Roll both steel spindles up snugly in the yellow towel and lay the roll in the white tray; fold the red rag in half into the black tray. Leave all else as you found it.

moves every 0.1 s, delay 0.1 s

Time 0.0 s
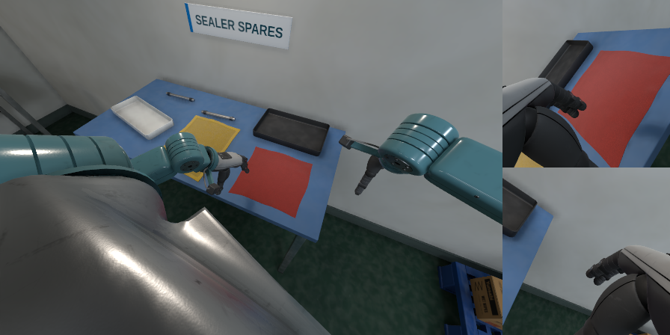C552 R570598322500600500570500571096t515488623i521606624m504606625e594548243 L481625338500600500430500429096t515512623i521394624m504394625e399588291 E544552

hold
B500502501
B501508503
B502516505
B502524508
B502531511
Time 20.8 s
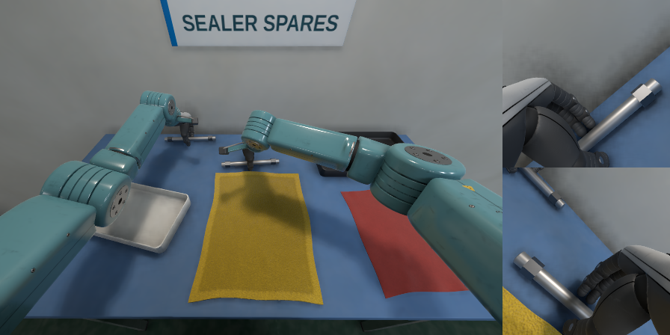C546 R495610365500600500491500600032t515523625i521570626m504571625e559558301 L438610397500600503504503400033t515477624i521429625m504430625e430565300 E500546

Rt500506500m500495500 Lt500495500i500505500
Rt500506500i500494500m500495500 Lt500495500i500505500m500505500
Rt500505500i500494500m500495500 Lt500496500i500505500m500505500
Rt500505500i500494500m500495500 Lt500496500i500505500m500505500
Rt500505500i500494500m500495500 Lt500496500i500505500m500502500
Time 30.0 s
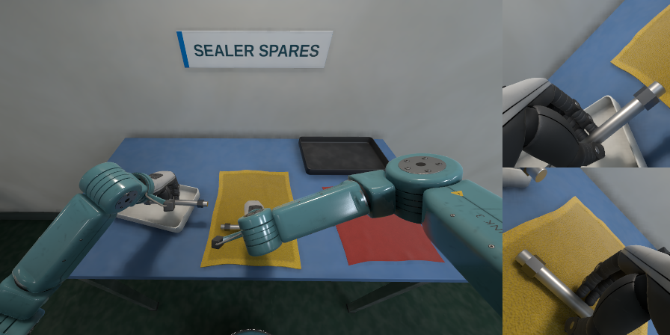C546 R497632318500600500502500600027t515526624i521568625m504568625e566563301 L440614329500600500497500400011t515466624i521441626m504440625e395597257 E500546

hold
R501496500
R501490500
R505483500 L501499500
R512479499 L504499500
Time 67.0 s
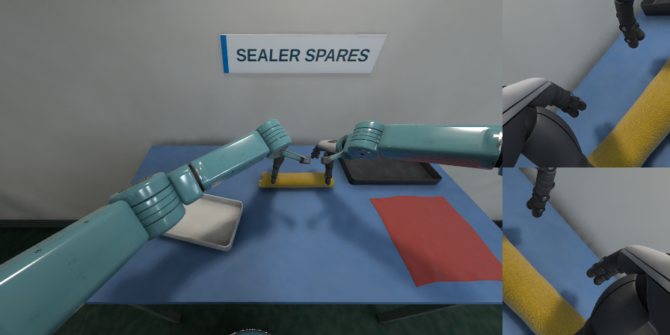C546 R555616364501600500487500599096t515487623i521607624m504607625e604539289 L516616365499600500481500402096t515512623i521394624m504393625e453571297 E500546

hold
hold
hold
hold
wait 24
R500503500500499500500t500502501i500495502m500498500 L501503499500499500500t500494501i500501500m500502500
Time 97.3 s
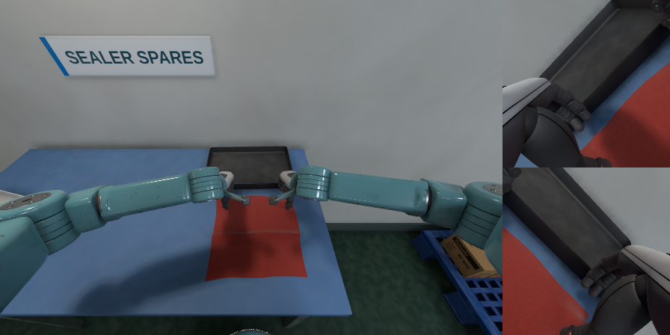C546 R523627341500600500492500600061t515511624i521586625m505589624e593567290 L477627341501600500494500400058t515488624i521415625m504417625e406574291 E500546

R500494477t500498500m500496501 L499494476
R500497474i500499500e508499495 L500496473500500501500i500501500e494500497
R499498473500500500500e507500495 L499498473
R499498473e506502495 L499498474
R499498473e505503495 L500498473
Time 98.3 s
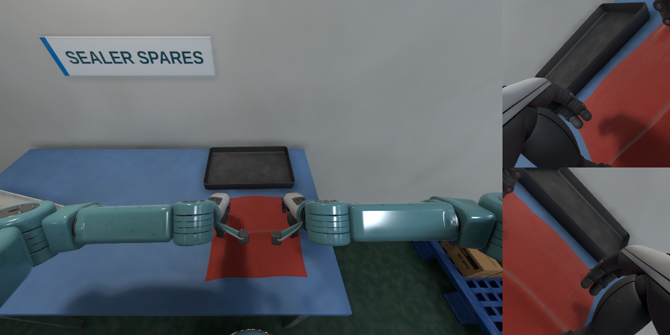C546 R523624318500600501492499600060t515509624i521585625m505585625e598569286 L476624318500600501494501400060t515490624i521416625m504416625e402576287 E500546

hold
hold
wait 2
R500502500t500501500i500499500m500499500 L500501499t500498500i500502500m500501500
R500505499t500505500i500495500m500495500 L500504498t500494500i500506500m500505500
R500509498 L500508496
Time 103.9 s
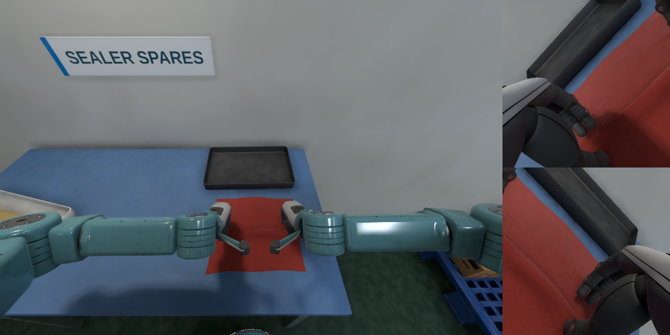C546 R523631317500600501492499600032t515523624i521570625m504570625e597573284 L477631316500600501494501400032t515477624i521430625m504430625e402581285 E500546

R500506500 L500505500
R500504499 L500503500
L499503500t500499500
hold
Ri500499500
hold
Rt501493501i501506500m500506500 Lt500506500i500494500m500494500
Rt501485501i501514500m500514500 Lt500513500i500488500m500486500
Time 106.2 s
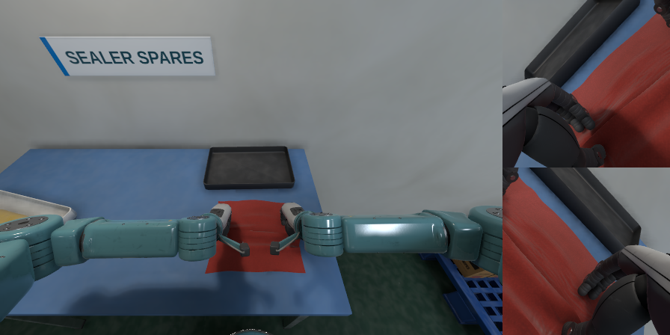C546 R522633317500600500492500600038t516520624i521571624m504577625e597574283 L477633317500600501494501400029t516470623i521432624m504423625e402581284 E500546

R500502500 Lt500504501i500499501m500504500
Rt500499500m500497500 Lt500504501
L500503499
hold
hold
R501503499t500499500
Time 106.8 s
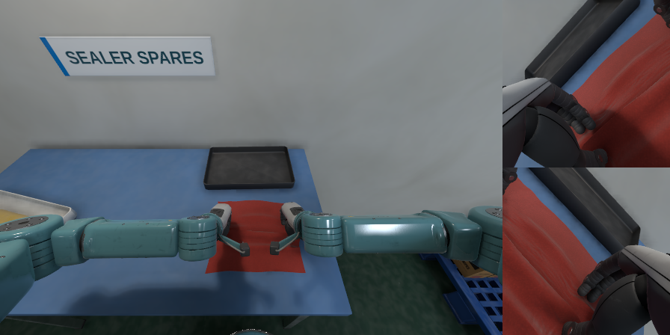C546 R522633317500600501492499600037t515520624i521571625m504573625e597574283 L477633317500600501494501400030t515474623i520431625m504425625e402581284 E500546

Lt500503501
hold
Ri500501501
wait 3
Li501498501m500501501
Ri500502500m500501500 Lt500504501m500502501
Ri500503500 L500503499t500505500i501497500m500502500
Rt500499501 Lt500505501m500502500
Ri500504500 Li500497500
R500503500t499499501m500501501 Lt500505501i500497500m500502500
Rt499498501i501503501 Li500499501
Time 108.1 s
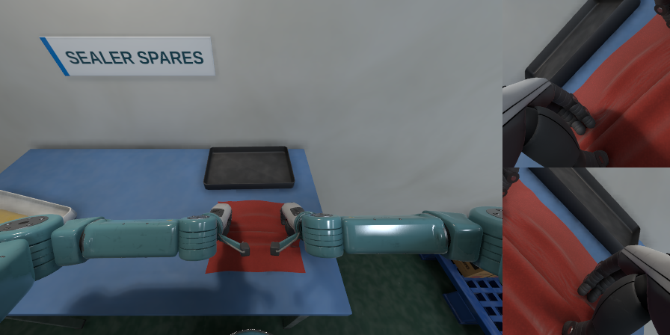C546 R522633317499600501492499600037t516521624i521572625m504574625e597574283 L477633317500600501494501400033t515475624i521429625m504427625e402581284 E500546

Ri500501500 Lt500506501m500503500
R501504500i500499500 Li500501500
Lt500506501
Rt500498500
R501504499t500505500i500495500m500495500 L500503498t500497500i500505500m500506500
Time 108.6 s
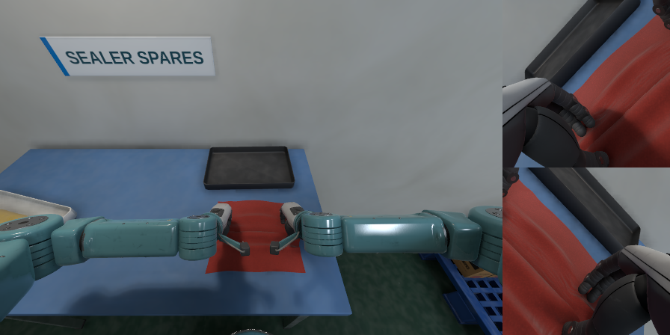C546 R522633317499600500492500600038t515521625i521574625m504573625e597574283 L477633317500600501494501400033t515476624i521428625m504429625e402581284 E500546

R501503498 Lt500496500m500505500
R501503497i500495500m500495500 L500503497t500496500i500505500m500506500
R501503497t500506499i500495500m500494499 Lt500495500i500506500m500501500
R501503497t500506500m500494500 L499504497t500495500i500506500
R501503497i500495500m500495500 Lt500495500i500506500m500500499
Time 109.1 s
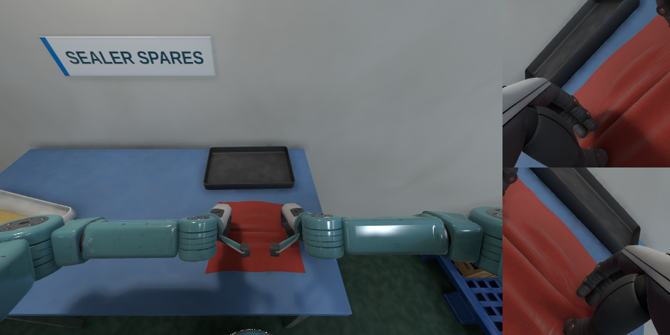C546 R522633316500600500492500600028t515525624i521568625m504567625e597574283 L477633316500600501494501400025t515473625i521435626m504431626e402581284 E500546

R501503497t500505500i500495500m500495500 L499504497t500495500i500506500
R501504497t500506500i500495500m500495500 Lt500494499i500507499
R501503498t500505500i500494500m500495500 L500503497t500494500i500503499
R501503498t500506500i500494500m500495500 Lt500495500
R501503498t500507500i500494500m500494500 L500504497t500496500
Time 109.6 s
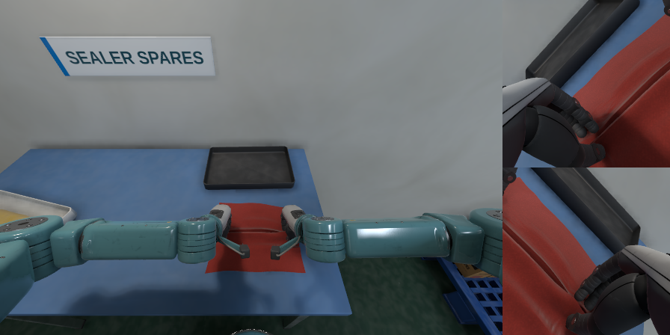C546 R522633315499600500492500600015t515530625i521561626m504560626e598575283 L477632316500600502495502400018t515466625i522436626m504431625e402582284 E500546

R501503497t500507499i500493499m500494499 L500503497t500494499
Rt500508499i500493499m500494499
R501503499t500508499i500493499m500494499 Lt500495500
Rt500502499i500495500m500495500 L500504498499501500500t500496500
Ri500495500m500495500 Lt500495500
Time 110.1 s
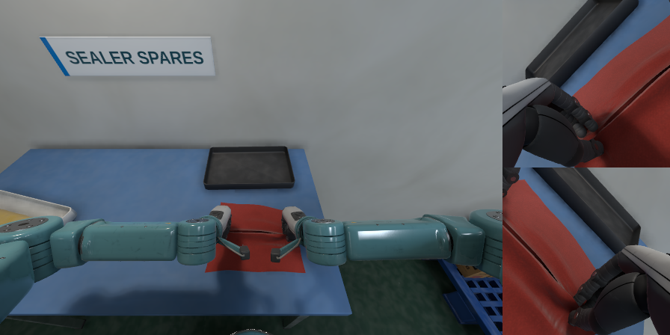C546 R522632314499600500492500600002t515535625i521552626m504552626e598575282 L477632315500600501494501400014t515462625i522435626m504431625e402582284 E500546

Ri500494499m500494500 L500503499t500493499
Rt501511498i499495498m500498499 Lt501491497i499508498m500502500
Rt502524492i498489494m501495496 Lt502480492i499516495m500506498
Rt504535485i498482490m501491494 Lt503470485i498523491m500510497
Rt505536483i498479489m501489493 Lt503474486i499521491m500510497
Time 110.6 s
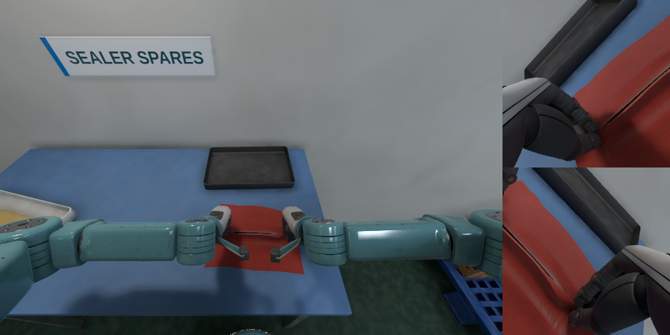C546 R522633314499600500492499600000t514536625i520551625m504551626e598575282 L477633315500600501494501400000t515451622i521439625m504436624e402582284 E500546

hold
Li499522491
hold
hold
hold
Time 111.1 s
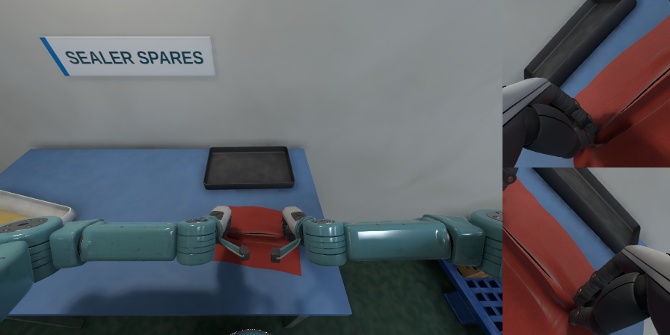C546 R522633314499600501492499600000t515536625i522550625m504552626e598575282 L477633315500600501494501400000t514446620i520441625m503437624e402582284 E500546

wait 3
R501501501 L499501500
R501500501 L499499500
R501497501 L499497500
R501492500 L499492500
R500487500 L500487500
R500483500 L500483500
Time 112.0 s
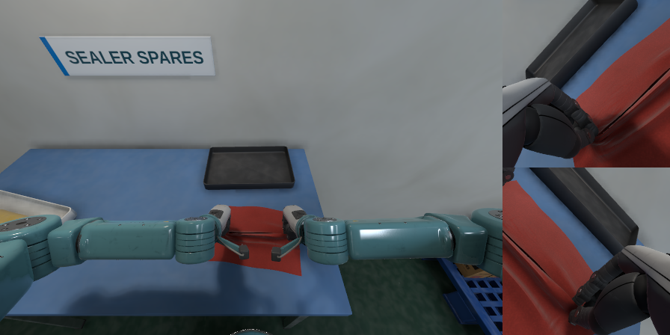C546 R523629314500600501492499600000t515536625i522550625m504552626e598574282 L477629314500600501494501400000t514446620i520442625m503438624e401581284 E500546

R500481500 L500481500
R500484500 L500484500
R499489500 L500489500
R500495500 L500495500
R500498500
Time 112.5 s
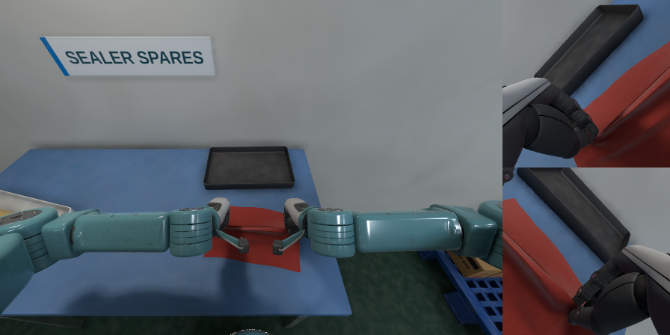C546 R523623314500600501492499600000t515536625i522550625m504552626e598572284 L477622314500600501494501400000t514446620i520442625m503438624e401579286 E500546

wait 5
L500501500
hold
hold
hold
R500497501 L500496501
R500492502 L500492501
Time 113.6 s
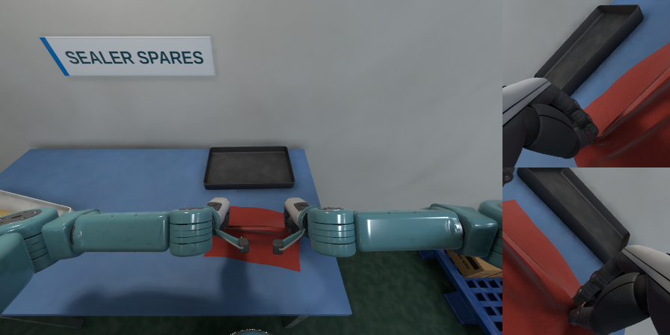C546 R523622314500600500492500600000t515536625i522550625m504552626e598571284 L477622315500600501494501400000t514446620i520442625m503438624e402579286 E500546

R500485503 L500485501e501491506
R500480505 L500480502
R500477506e500485508 L500476502
R500476506 L500475502
R500476506 L499476502
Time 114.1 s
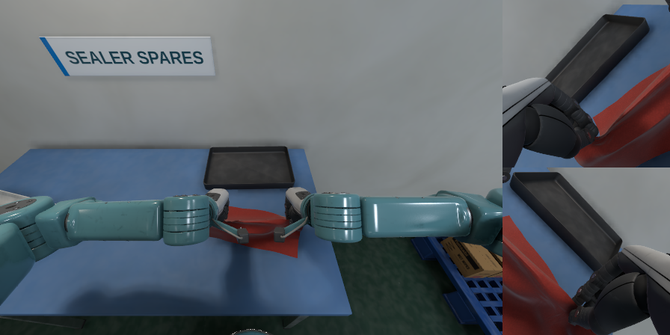C546 R523613316500600501492499600000t515536625i522550625m504552626e598567286 L477613315500600501494501400000t514446620i520442625m503438624e402575288 E500546

R500478505 L500478502
R500483504 L500483501
R500489503 L500489501
R500495502 L500495501
R500498501
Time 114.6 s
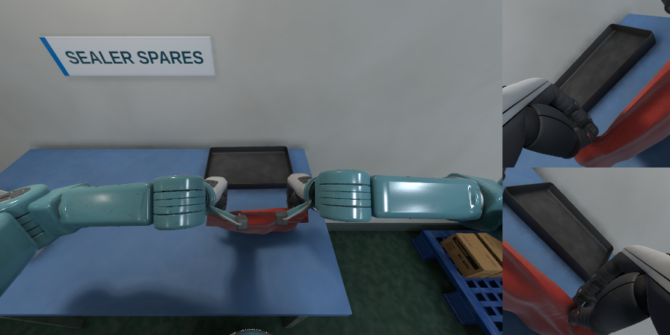C546 R523604318500600501492499600000t515536625i522550625m504552626e598562289 L477604316500600501494501400000t514446620i520442625m503438624e403571291 E500546

hold
hold
hold
hold
hold
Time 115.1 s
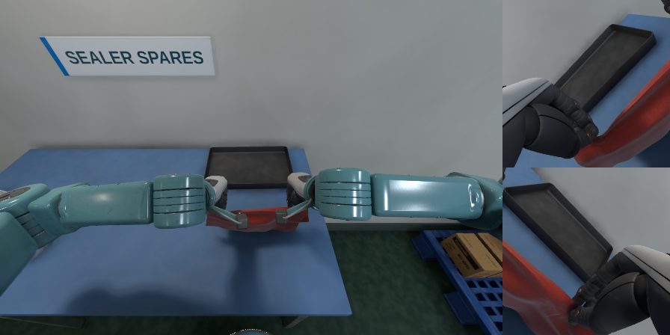C546 R523604318500600501492499600000t515536625i522550625m504552626e598562289 L477604316500600501494501400000t514446620i520442625m503438624e403571291 E500546

hold
hold
hold
hold
hold
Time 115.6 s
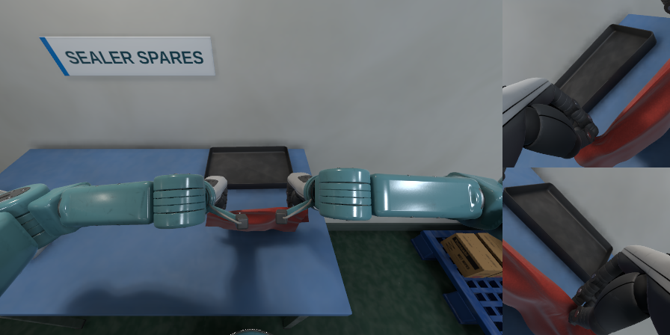C546 R523604318500600501492499600000t515536625i522550625m504552626e598562289 L477604316500600501494501400000t514446620i520442625m503438624e403571291 E500546

R499501505 L499501504
R498503511 L497502511
R496505519501500500500 L495505520501499500500
R494507527502500500500 L494507527502499500500e495495499
R493508533502500500500 L493508532502499500500e495495500
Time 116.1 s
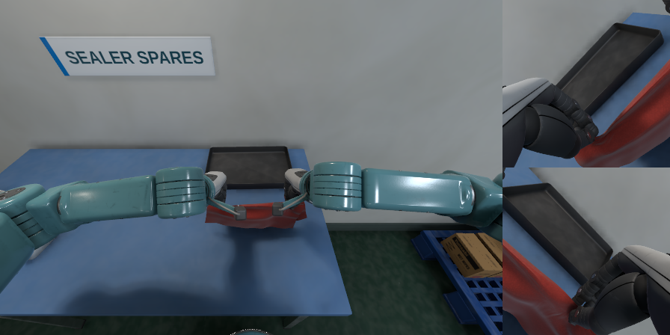C546 R521606326500600502492498600000t515536625i522550625m504552626e596562290 L475606324500600502495502400000t514446620i520442625m503438624e401570291 E500546

R492508536503500500500 L493508536502499500500e496496500
R493508537 L493508537502499500500
R494508537502500500500e488498507 L494508537503499500500
R496507537502500500500e489498507 L496507537
R498506537503500500500e489499507 L497506537502500500500
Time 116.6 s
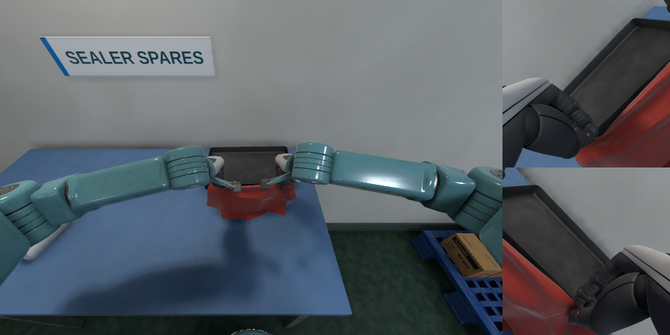C546 R518610344500600504492496600000t515536625i522550625m504552626e591563293 L472610341500600505496505400000t514446620i520442625m503438624e401569291 E500546

R499505537e488500506 L498505537502500500500
R499505536502500501500e487499506 L499505536502500500500
R499505536502500501500 L500505535502500500500
R499507535502500500500 L499507535502500500500
R499508534502500500500 L499508533502500500500
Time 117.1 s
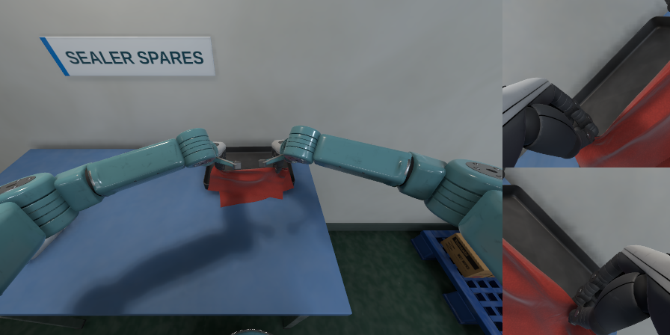C546 R517613363500600507492493599000t515536625i522550625m504552626e584562297 L471613361499600507496507400000t514446620i520442625m503438624e406568295 E500546

R499510531 L499510531502500500500
R500512529502500500500 L500512529
R500513528 L500514528502500500500
R500514526 L499515526
R499515525501500501500 L499515524e518499505
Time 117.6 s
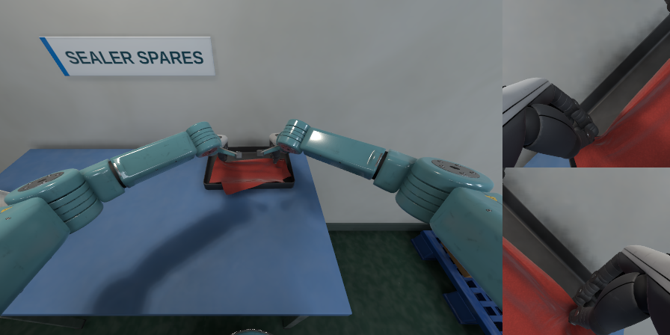C546 R517619379500600509492491599000t515536625i522550625m504552626e573564300 L471619377499600510496510401000t514446620i520442625m503438624e415568298 E500546

R499516523 L500515523
R499516522 L500515522
R500514520 L500515520
R500512518 L499513517
R500509513 L499509513
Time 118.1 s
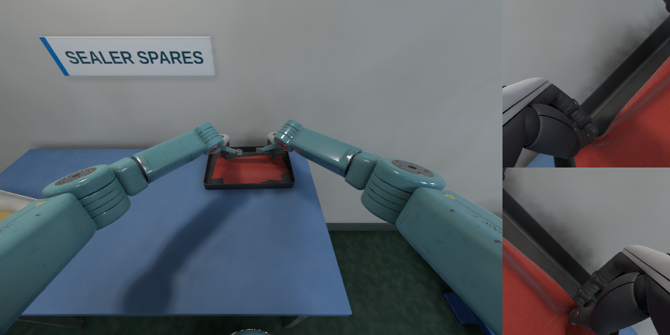C546 R517627392499600510492490599000t515536625i522550625m504552626e555565301 L471627389499600510496510401000t514446620i520442625m503438624e430568300 E500546

R500506508 L500506508
R501503505 L500503504
hold
R500500500
hold
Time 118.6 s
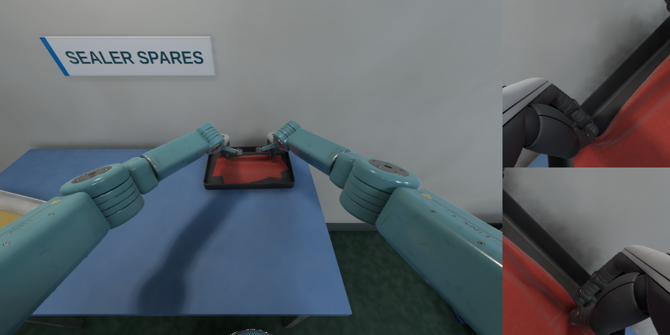C546 R517629394499599510492490599000t515536625i522550625m504552626e549565301 L471629391499599510496510401000t514446620i520442625m503438624e433568301 E500546

hold
hold
R500497499 L500497499
R501493498 L501493498
R502487496 L502486497
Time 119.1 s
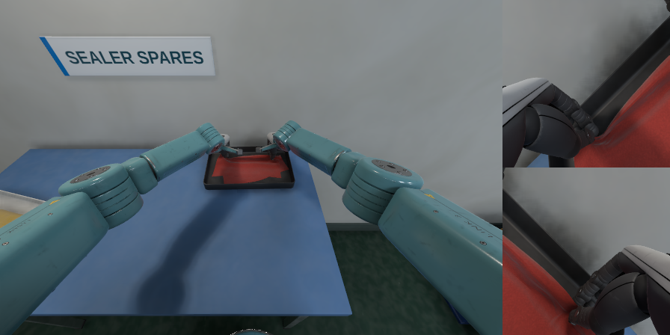C546 R517628393499599510492490599000t515536625i522550625m504552626e550565301 L471628391499599510496510401000t514446620i520442625m503438624e433568301 E500546

R504482494 L503481495
R504477493500501500500e527490503 L503476494500501499500
R504473492 L504474493
R504472491 L504472492
R504472491500500500500 L504472491e487488501
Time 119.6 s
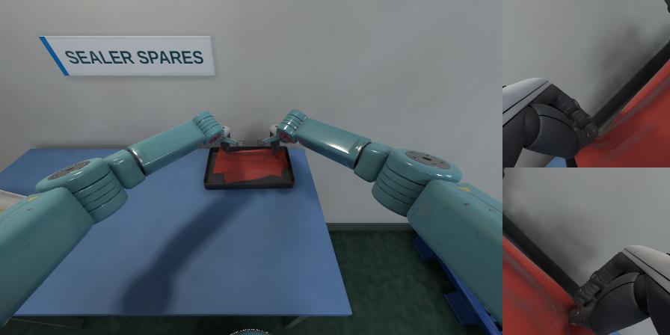C546 R519615390500599511493489599000t515536625i522550625m504552626e565560302 L473615388500599510495510401000t514446620i520442625m503438624e425565301 E500546

R503472488 L503473488e486488501
R502473484 L502474485e485490500
R502475479499500500500 L502475480499500499500e483492499
R501477474498500500500 L501476474498501499500
R500479469497500500500 L500479469498501500500
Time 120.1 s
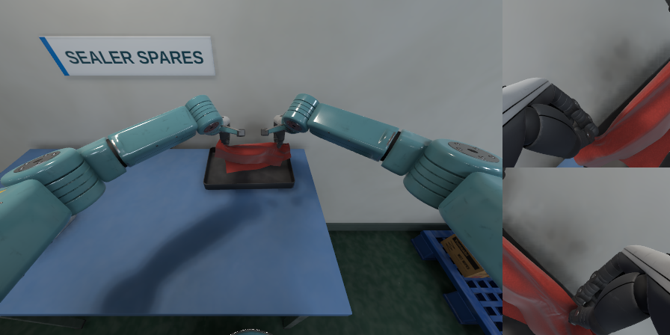C546 R520603381500599510493490599000t515536625i522550625m504552626e574556302 L474603380501600510495510401000t514446620i520442625m503438624e418560301 E500546

R500483466 L500483467498500501500
R500490465497500500500e519495494 L500491465497500501500
R500498464e516497494 L500498464497500500500
R499506463497500500500 L499505463497500500500
R499511462497500500500 L499511462497500500500
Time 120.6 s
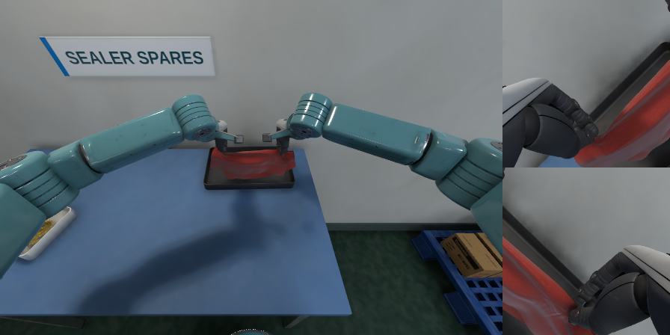C546 R520598361500600507493493600000t515536625i522550625m504552626e586554298 L474598359501600506495506400000t514446620i520442625m503438624e407561298 E500546

R500514462497500499500 L500514462497500500500
R500514462497500499500 L500514462e489508492
R499515463497500500500 L500514463497500500500
R499515464497500500500 L499515464496500500500
R499516465496500500500e506507495 L499516465495500501500
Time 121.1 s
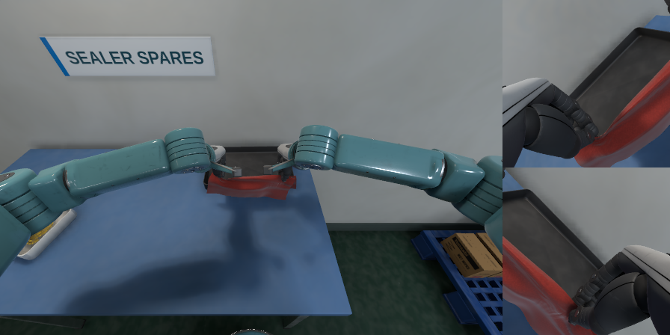C546 R519605341500600502493498600000t515536625i522550625m504552626e592560294 L473605339501600502495502400000t514446620i520442625m503438624e401566293 E500546

R499516466495500499500 L500517466495500501500
R500517467494500499500 L500517467495500500500
R500518468494500500500 L499517468494500500500
R500518468494500500500 L499518468494500501500e497508494
R500518468494500499500 L500518468494500501500e498508494
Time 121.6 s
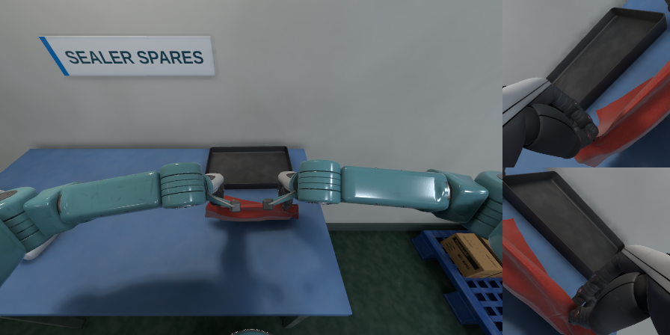C546 R519613325500600494493506600000t515536625i522550625m504552626e593563291 L473613323500600493495493400000t514446620i520442625m503438624e399570290 E500546

R499517469494500499500 L500517468494500500500e499509493
R499516469494500499500 L500516469494500500500
R499514470494500500500 L500514470494500500500
R500512471494500500500 L500513471494500501500
R500510472495500499500e499506498 L499511473495500501500
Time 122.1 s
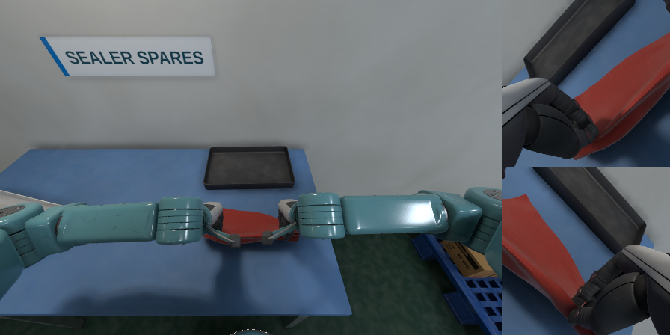C546 R519622308501599484493516598000t515536625i522550625m504552626e593569289 L473622306500599483495483402000t513446620i520443625m503438624e398576286 E500546

R500509473495500499500 L500509473495500500500
R499508474495500500500 L499508474495500500500
R500509474494500500500 L500508474495500500500
R500509474494500499500 L500509474495500501500e501507495
R499508474495500499500 L500508474495500501500e502506496
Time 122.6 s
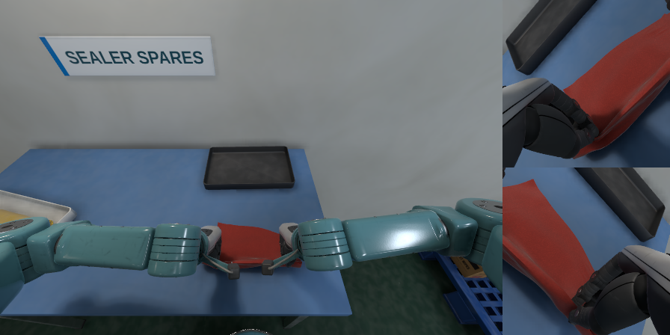C546 R519626293502597474493526596000t515536625i522550625m504552626e593574287 L473626292499597475495475403000t513446620i520443625m503438624e398581282 E500546

R499507476496500500500 L499507476495500500500e501507495
R499507480496500500500 L500507480496500500500e501507495
R500505486 L500505486497500500500
R500503491498500500500 L500503491498500500500
R500502495 L500502495
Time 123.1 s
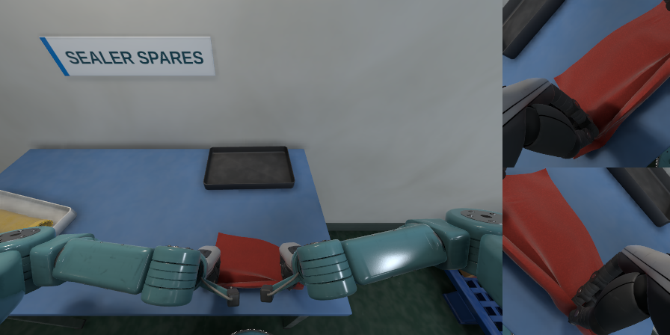C546 R518630283503595469493532595000t515536625i522550625m504552626e591578285 L472630281499595468495468405000t513445620i520443625m503438624e399584280 E500546

hold
L500500500
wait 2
Rt504531486i498483492m500491495 Lt505486492i500516493m501505498
Rt502515494i499497497m500501498 Lt503503500i500505498m501500500
Rt501495499i500512500m500512500 Lt502520504i500492500m501495501
Rt501488500i501518500m501517500 Lt501527505i500488501m501493502
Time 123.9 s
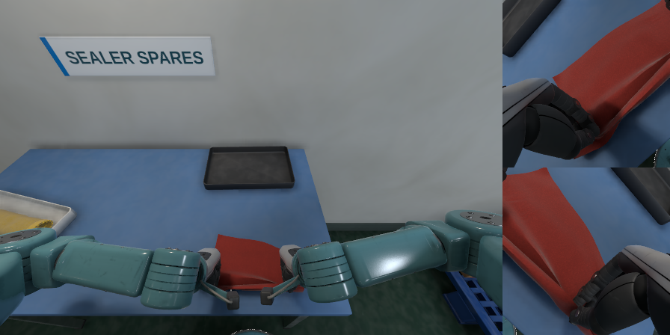C546 R518630282502595468493533594001t514537624i520552625m504554625e591579284 L472630280499595468495468406000t514447620i522443625m504437624e399585279 E500546

Rt501484500i500519500m501516500 Lt502527504i500489501m500494501
Rt500490500i500511500m500509500
Rt500496500i500503500m500502500 Lt500507500
Li500499500
hold
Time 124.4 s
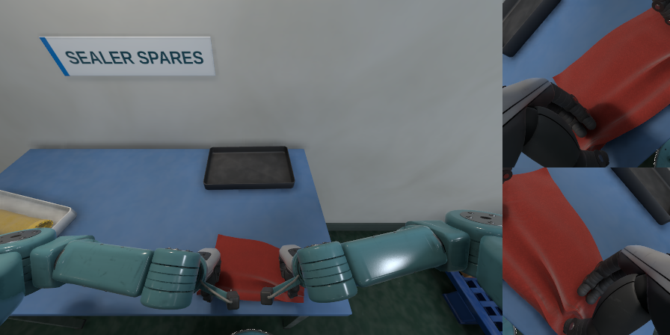C546 R518630282502595468493533594030t515524624i521570625m504569625e592579284 L472630280499595468495468406031t515476624i521431625m504430625e399585279 E500546

Rt500501500
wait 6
R500499501 L500499500
R500498501 L500498501
R500494504 L500495504
R500489507 L500490508
R501485511501500500500 L500485512501500500500
R503483515503500500500 L501483516502500500500
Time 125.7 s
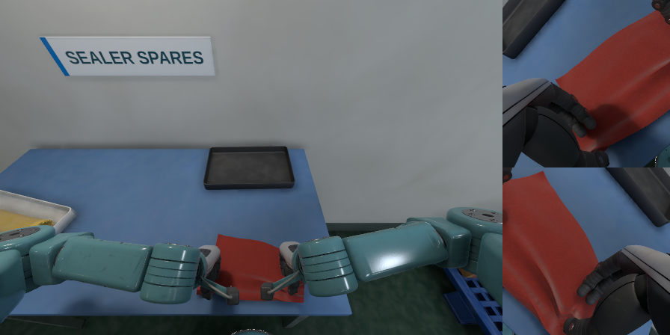C546 R518627284502595468493532594030t515524624i521570625m504569625e592576286 L472627283499595468495468405031t515476624i521431625m504430625e399583281 E500546

R506484520506500500500 L502484521505501500500
R510487525510500501500e511485501 L503488527509502500500
R512490526513501501500 L503491531511502500500
R512492524513501501500 L504493532512502499500
R509495518510501501500 L503494528511501499500
